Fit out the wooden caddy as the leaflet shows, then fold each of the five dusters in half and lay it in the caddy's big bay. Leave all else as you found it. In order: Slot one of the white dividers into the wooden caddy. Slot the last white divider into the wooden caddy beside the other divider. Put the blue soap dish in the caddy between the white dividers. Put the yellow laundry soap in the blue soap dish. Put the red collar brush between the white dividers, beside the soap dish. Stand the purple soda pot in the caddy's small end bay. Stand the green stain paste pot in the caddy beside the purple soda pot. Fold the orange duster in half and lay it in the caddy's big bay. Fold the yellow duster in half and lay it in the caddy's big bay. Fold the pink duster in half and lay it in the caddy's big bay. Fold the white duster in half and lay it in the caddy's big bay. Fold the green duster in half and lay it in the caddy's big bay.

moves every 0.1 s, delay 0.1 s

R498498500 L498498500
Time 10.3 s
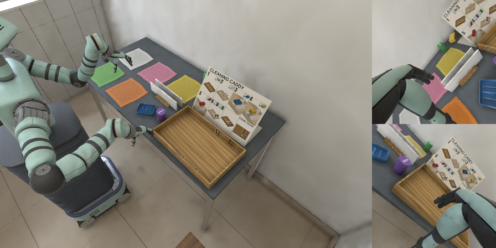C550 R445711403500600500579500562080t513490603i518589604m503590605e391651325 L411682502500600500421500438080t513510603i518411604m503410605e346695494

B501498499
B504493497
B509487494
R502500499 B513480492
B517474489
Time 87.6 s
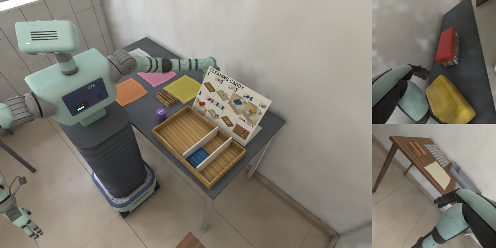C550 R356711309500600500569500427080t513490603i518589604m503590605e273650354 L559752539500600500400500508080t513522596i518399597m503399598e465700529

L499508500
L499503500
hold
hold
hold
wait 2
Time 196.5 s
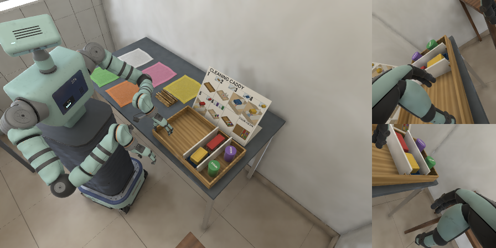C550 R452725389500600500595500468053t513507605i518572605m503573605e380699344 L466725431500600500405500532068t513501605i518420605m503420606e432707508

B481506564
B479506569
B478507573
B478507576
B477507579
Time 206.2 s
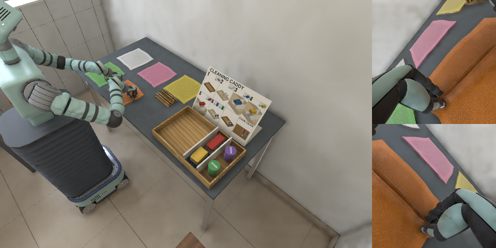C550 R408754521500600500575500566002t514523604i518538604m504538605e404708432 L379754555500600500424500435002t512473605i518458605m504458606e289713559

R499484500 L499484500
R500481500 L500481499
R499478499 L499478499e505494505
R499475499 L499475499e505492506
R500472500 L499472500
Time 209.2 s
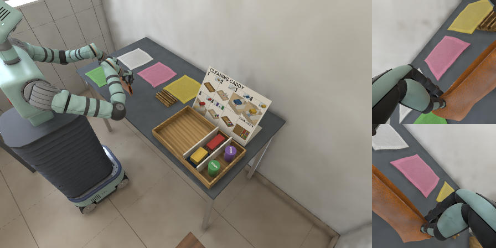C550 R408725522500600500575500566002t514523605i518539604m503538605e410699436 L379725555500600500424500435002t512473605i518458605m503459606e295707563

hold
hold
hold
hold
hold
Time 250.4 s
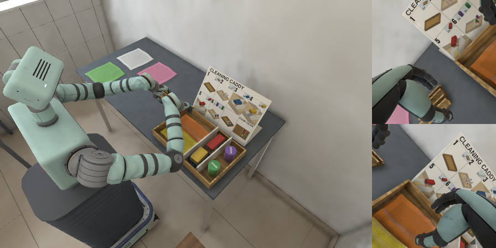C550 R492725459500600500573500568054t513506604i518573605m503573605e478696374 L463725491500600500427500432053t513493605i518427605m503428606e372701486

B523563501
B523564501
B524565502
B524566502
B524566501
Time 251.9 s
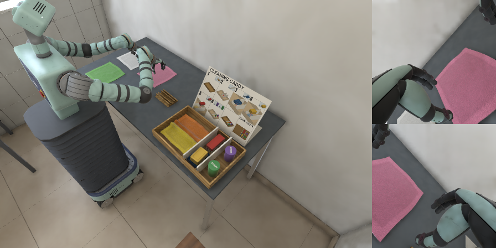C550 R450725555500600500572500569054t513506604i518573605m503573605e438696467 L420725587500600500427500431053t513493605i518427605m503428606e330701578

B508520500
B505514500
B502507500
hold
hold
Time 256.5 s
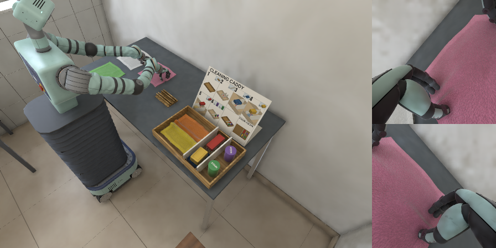C550 R458758571500600500573500568032t513515605i518558606m503561606e426700483 L428758603500600500427500432028t513484604i518443605m503442606e338701575

Rt500506499i500492499m500493499 Li500505500m500506500
Rt500506500i500491499m500493499 Lt500496500i500504500m500505500
Rt500506500i500492499m500493499 Lt500496500i500504500m500506499
Rt500505500i500493500m500494500 Li500505500m500506499
Rt500507500i500493500m500495500 Lt499496500i500505500m500506499
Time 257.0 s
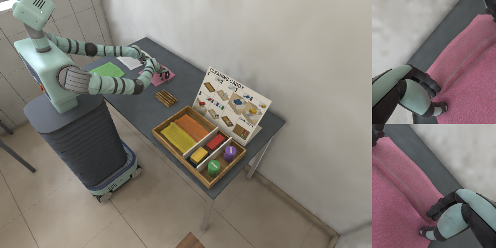C550 R458758571500600500573500568018t513520605i518550606m504552605e426700483 L428758603500600500427500432018t513479604i518448606m503449605e338701575

Rt500507500i500493500m500495500 Lt499495500i500506500m500505500
Rt500508499i500491498m500494499 Li500507499m500505500
Rt500509499i500495498m500494499 Lt500495500i500507499m500505500
Rt500505499m500494500 Lt500494500i500502499m500505500
Rm500494500 Lt500494500m500506500
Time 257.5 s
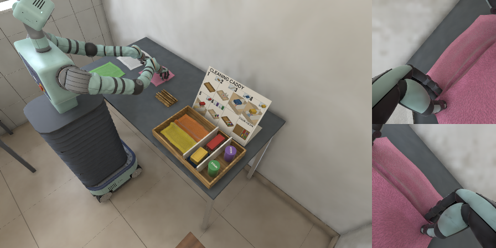C550 R458758571500600500573500568010t513523606i518545606m503546606e426700483 L428758603501600500427500432009t513476605i518453606m503455606e338701575

Rm500494500 Lt500493499m500506499
Ri499499500 Lt500496499i499502500m500503499
Rt501516496i499493497m500495497 Lt501485495i499509497m501506496
Rt502527490i498485493m501492494 Lt503474490i498516493m501509494
R499501498t504535485i498480490m501489493 Lt504468485i498520490m501512493
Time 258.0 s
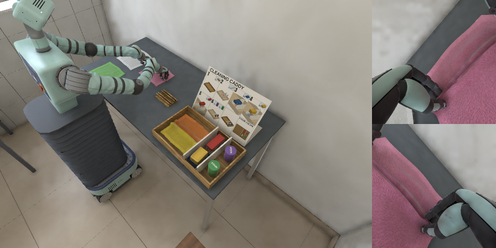C550 R458758571500600500573500568005t513525605i518543605m503542606e426700483 L428758603500600500427500432004t512473605i517455605m503457606e338701575

Ri498482491
Ri496484491
Ri497482491
Rt504533485m501489494
R500500499
R500497499i497481490m501488494 L500496499
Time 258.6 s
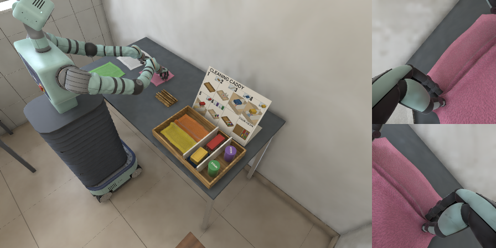C550 R458758571500600500573500568003t513526605i518541605m503542605e426700483 L428758603500600500427500432003t513472604i518456605m505457606e338701575

R500494498t504534484 L499493499
R500490498 L499489499t503469485
R499486499 L499486499
R499484499 L498484500
R499484499 L498484500
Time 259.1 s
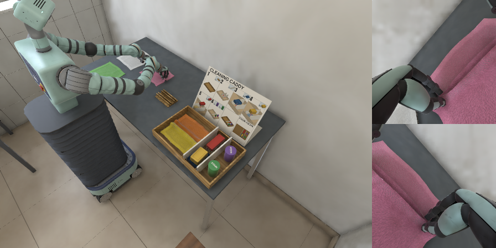C550 R458753571500600500573500568003t513526605i518541605m504541606e428700482 L428753603500600500427500432003t513472605i518457605m505456606e337700577

R499482499e506492500 L499482499
R499479499 L499479499
R499476499 L499476500e501491507
R499473499 L499473499
R498470499 L498470498
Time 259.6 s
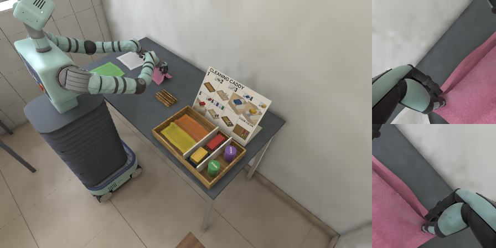C550 R458743571500600500573500568003t513526605i518541605m504541606e431696481 L428743603500600500427500432003t513472605i518456605m505456606e336697580

R497469498 L497469498
R495470495 L495470495
R492471492 L492472492
R489474489 L488474490
R487477487 L486477488
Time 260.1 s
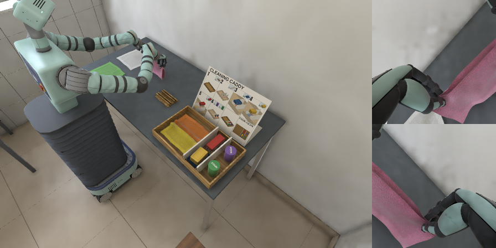C550 R456727569500600500573499568003t513526605i518541605m504541606e435693478 L426727601501600500427500432003t513472605i518457605m505456606e334696583

R486481487 L487480487
R488484489 L488483489500500501500
R490486491 L490487491
R492489492e504496497 L492489493e498498504
R494491494 L493491494
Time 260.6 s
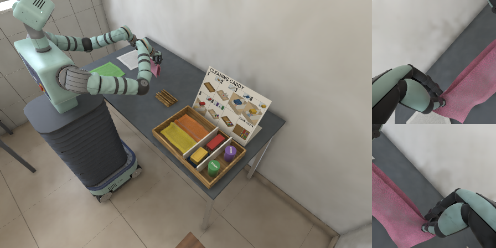C550 R450718563500600500573499568003t513526605i518541605m504541606e437693474 L420718595500600500427500432003t513472605i518457605m505456606e331697585

R495493496 L495493495
hold
hold
R499498499
hold
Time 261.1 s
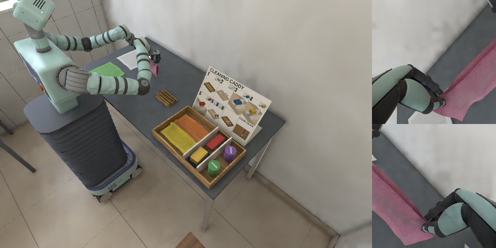C550 R448716562500600500573500568003t513526605i518541605m504541606e437692474 L418716594500600500427500432003t513472605i518457605m505456606e331697585

hold
hold
hold
hold
hold
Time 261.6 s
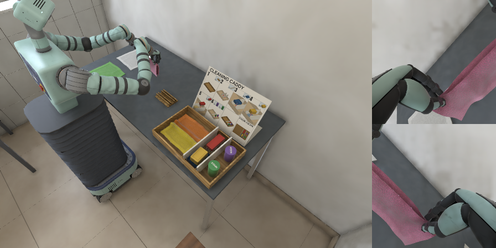C550 R448716562500600500573500568003t513526605i518541605m504541606e437692474 L418716594500600500427500432003t513472605i518457605m505456606e331697585

hold
hold
hold
hold
hold
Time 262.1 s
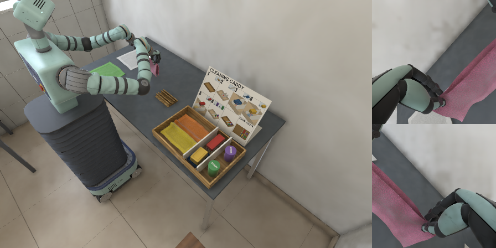C550 R448716562500600500573500568003t513526605i518541605m504541606e437692474 L418716594500600500427500432003t513472605i518457605m505456606e331697585

hold
hold
hold
hold
hold
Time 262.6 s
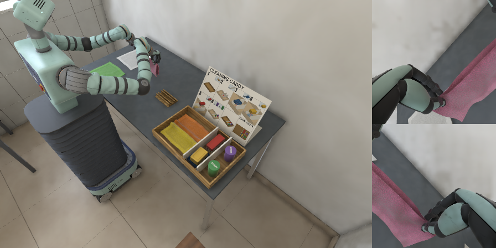C550 R448716562500600500573500568003t513526605i518541605m504541606e437692474 L418716594500600500427500432003t513472605i518457605m505456606e331697585

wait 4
B500496500
B499490500
B498482500
L501497496 B497475500
B496468500
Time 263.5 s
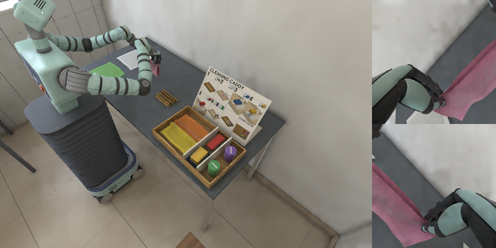C550 R451716558501600500573500568003t513526605i518541605m504541606e442692468 L421716590500600499427500432003t513472605i518457605m505456606e335697579

B495461500
B495455500
B494450500
B493445500
B493441500
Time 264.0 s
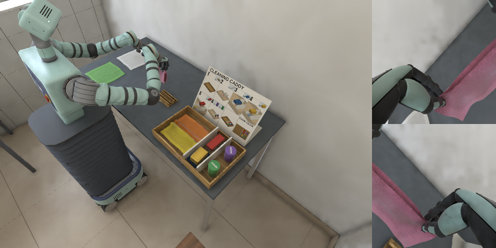C550 R466716538500600500573500568003t513526605i518541605m504541606e458692447 L436716570500600500427500432003t513472605i518457605m505456606e351697558

B493437500
B493434500
B492433500
B492431500
B492430500
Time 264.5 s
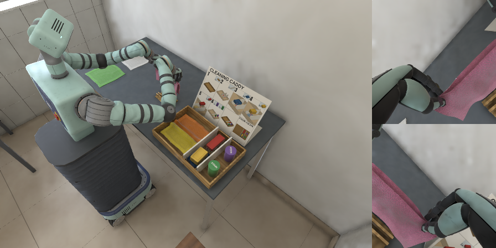C550 R489716509500600500573500568003t513526605i518541605m504541606e480692418 L459716541500600500427500432003t513472605i518457605m505456606e373697529

B492431500
B492432500
B492434500
B492436500
B493440500
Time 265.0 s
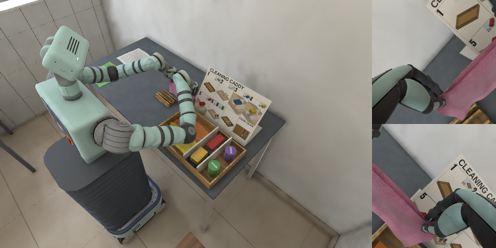C550 R512716478500600500573500568003t513526605i518541605m504541606e503692388 L482716510500600500427500432003t513472605i518457605m505456606e396697499

B494444500
B494449500
B494455500
B495460500
B496467500
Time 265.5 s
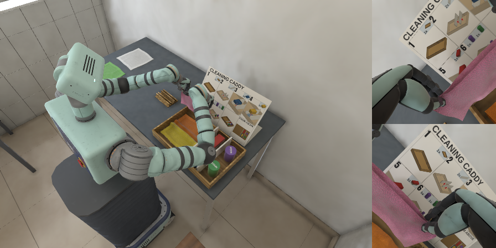C550 R529716455500600500573500568003t513526605i518541605m504541606e519692366 L499716487500600500427500432003t513472605i518457605m505456606e413697477

B497474500
B498481500
B499488500
hold
hold
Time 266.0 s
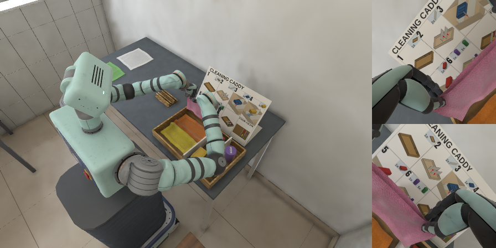C550 R536716446500600500573500568003t513526605i518541605m504541606e525692359 L506716478500600500427500432003t513472605i518457605m505456606e418697470

hold
hold
hold
hold
hold
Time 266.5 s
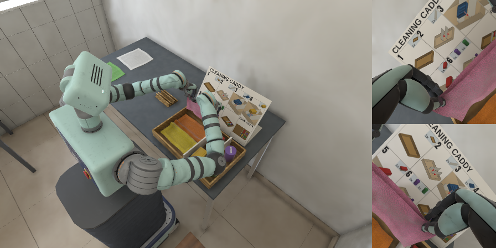C550 R536716447500600500573500568003t513526605i518541605m504541606e525692358 L506716479500600500427500432003t513472605i518457605m505456606e418697470

hold
hold
R497499502 L497499502
R495500504 L496500505
R494502506 L495502507
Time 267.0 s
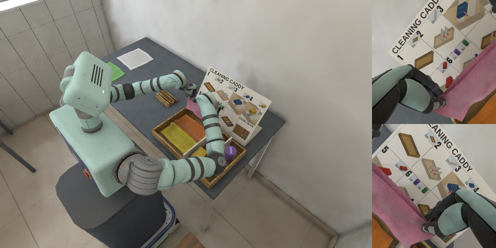C550 R535716447500600500573500568003t513526605i518541605m504541606e524692360 L505716479500600500427500432003t513472605i518457605m505456606e418697470

R494505507 L494505508500501500500
R497510504500501500500 L496511505
R499515502 L499515502
R501517501 L501517501
R502517501 L502517501
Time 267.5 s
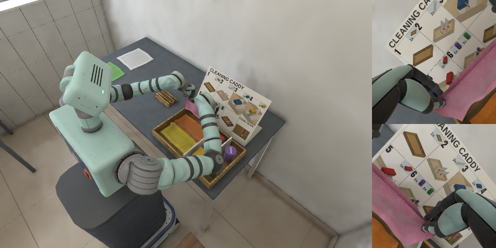C550 R534723450500600500574500568003t513526605i518541605m504541606e522695361 L504723483500600500426500432003t513472605i518457605m505456606e415699470

R503517501 L503517502
R503516502 L502516502
R499514500 L499514500501500499500
R495512496501500499500 L495513496
R492510492 L491510492501500499500
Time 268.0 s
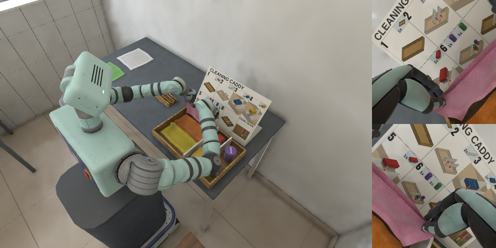C550 R535732451500600500574500568003t513526605i518541605m504541606e520698360 L505732483500600500426500432003t513472605i518457605m505456606e413702469

R489508489501500499500 L489508490501500498500
R488507489501500498500 L489507490501500498500
R489507489502500498500 L488507489501500499500
R489508489 L488508489501500499500
R489508489501500499500 L489508490502500499500
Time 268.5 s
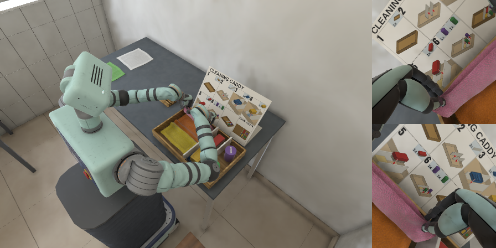C550 R529738446503600503574496568003t513526605i518542605m504541606e519704354 L500738478503600502426504432003t513472605i518456605m505456606e407708467

R489507490502500498500 L489507490502500498500
R489507489502500498500 L488507490501500498500
R489507489501500498500e499505490 L488507490502500498500e489506499
R489507490502500498500 L489507489502500498500
R490507490502500498500 L490507490502500498500
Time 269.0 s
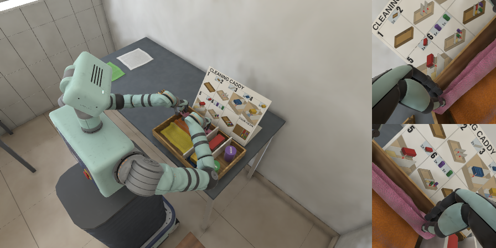C550 R524742440507600506573491567003t513526605i518542605m504542606e518708348 L494743473507600506427509433003t513472605i518456605m505456606e400713466

R490506491502500498500 L491506491502500498500
R491506492502500498500 L491506492502500498500
R492506492501500498500 L491506492502500498500
R492506492501500498500 L492505493502500498500
R493505493502500498500 L492505493
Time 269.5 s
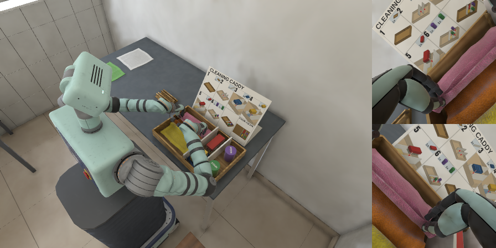C550 R519747436511599509573486567003t513526605i518542605m504542606e515712343 L489747468511599510427514433002t513471604i518456605m505456606e394717463

R494504494502500498500 L494504494501500499500
R495502495 L495502495501500498500
L497500497501500499500
hold
R499499499
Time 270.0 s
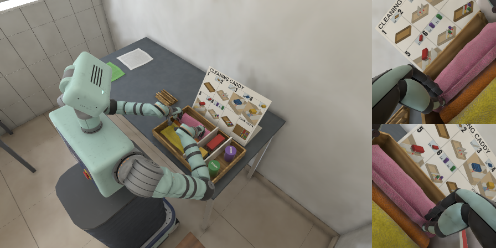C550 R517749434513599511573483567003t513526605i518542605m504542606e514714341 L487749466513598512428517433002t513471604i518456605m505456606e391718462

hold
hold
hold
L500499499
R500498499
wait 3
Rt503531486i498483491m500490494 Lt503473488i498516492m500511494
Rt502519493i499494496m500499497 Lt501484494i499506497m499503497
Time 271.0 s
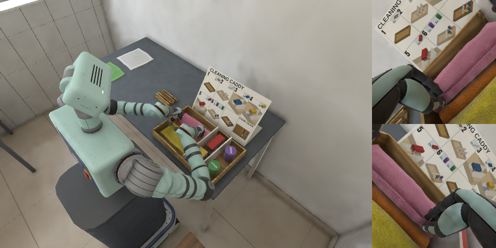C550 R517749434513599511573483567003t513526605i518542605m505542606e514714341 L487749466513599512427517433003t513471604i518456605m506456606e392718462

Rt500504498i500509500m499509499 Lt500498499i499495500m498494499
Rt500498499i500511500m498510499 Lt499503500i500491501m497491500
Ri500510500m498510500 Lt499504500i500491500m498492499
Rt500496500i499507500m499507500 Lt499505500i500493500m498494499
Rt500498500i500502500m500502500 Lt500503500i500497500m499498499
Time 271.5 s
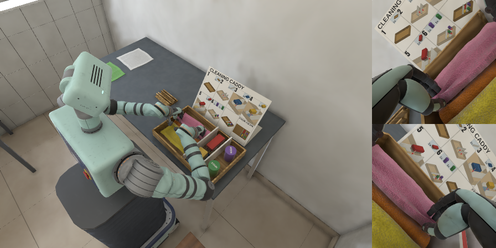C550 R517749434513599511573483567016t513525604i518554605m503554605e514714341 L487749466513599512427517433016t513474604i518446605m503446605e392718462

Lt500501500i500500501
Ri500498500 Li500501500m501501500
Lt500499500
hold
Rt500503500i500498500
Rt500507498i500495498m500498499
R499497499t500505499i500498499m500500499 L499496499t500506500i500494500m500494500
R499492499t500494501i500508501m500508501 L499492499t500512500i500488500m500488500
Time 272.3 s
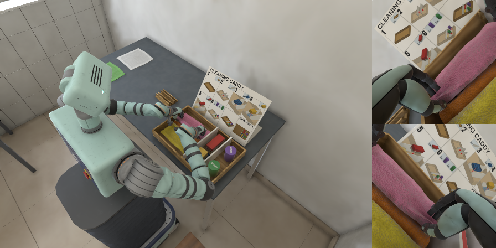C550 R517749434513599511573483567011t513528603i518551604m504553605e514714341 L487749466513599512427517433016t513475604i518446605m504446605e392718462

R499487499t500481501i500519501m500515501 L499487499499500501500t500517500i500484500m500484500
R499482499499500501500t500478501i500520501m500518501 L499482499t500514500i500486500m500486500e506495504
R500479500498500502500e506493507 L500478500498500502500
R500477501497499503500 L500477501497500503500
R501474501496500504500 L501474501497500504500t500502500
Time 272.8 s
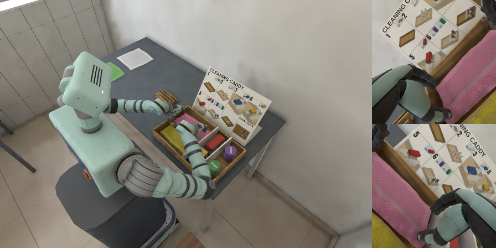C550 R517740434510599509573486567051t513508605i518571606m504572605e516711343 L487740466510599509427513433052t513493604i518428605m504428605e395716464

R502471502495500505500 L503471502496500505500
R503471503495500504500 L503472502495500505500
R502475503496500504500 L503475502496500504500
R501481502497500503500 L502480502497500503500
R501486501498500502500 L501486501498500502500e509492504
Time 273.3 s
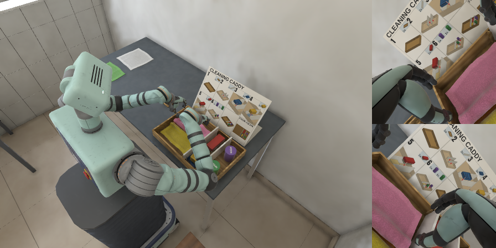C550 R518727435502600501573498568054t513506604i518572606m504573605e518707350 L488727467502600501426502432054t513494604i518427605m504427605e403713464

R500491500 L500491501
L499495500500500501500
hold
R500498499
hold
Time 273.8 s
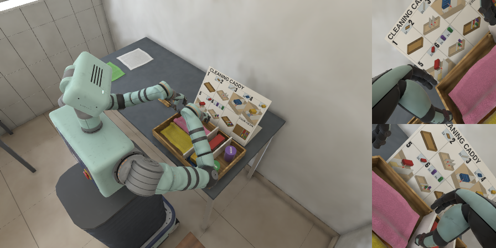C550 R518724435500600500573500568054t513506604i518572606m504573605e518707351 L489724468500600500426500433054t513494604i518427605m504427605e405711465

hold
B500505500
B501512499
B501518499
R496498503499500500500 B501524499
B501530499
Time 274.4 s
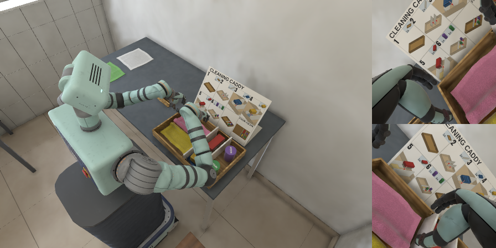C550 R515724439500600500573500568054t513506604i518572606m504573605e513706357 L485724472500600500426500433054t513494604i518427605m504427605e400711471

B502536499
B502541498
B502545498
B503550498
B503555498
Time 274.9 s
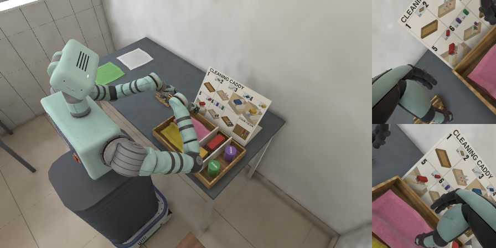C550 R501724455500600500574500567054t513506604i518572606m504573605e497706374 L471724488500600500426500433054t513494604i518427605m504427605e385711489

B503559498
B504562498
B504565497
B503567497
B503569497
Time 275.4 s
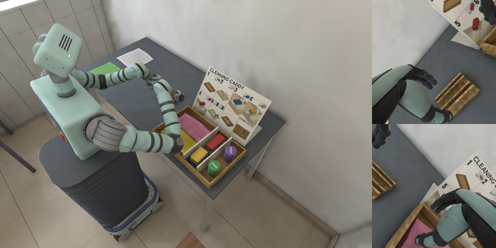C550 R479724481500600500575500567054t513506604i518572606m504573605e475706400 L450724514500600500425500434054t513494604i518427605m504427605e364711516

B504571497
B504571497
B504572498
B504572498
B504571497
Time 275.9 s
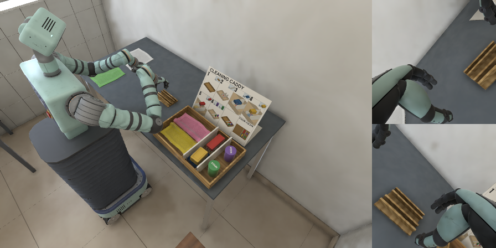C550 R454724510500600500575500566054t513506604i518572606m504573605e449706430 L426724544500600500424500435054t513494604i518427605m504427605e339711547

B503569497
B503567497
B504564497
B504561498
L501499499 B503558498
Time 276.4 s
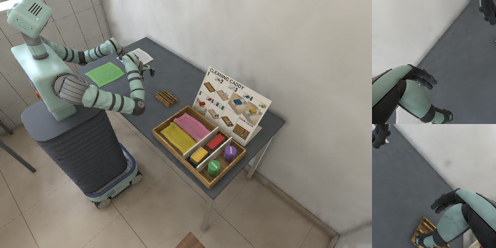C550 R431724539500600499576500565054t513506604i518572606m504573605e426706457 L403724572500600500424500436054t513494604i518427605m504427605e317711575

B503555498
B502551498
B502546498
B502540498
B502535498
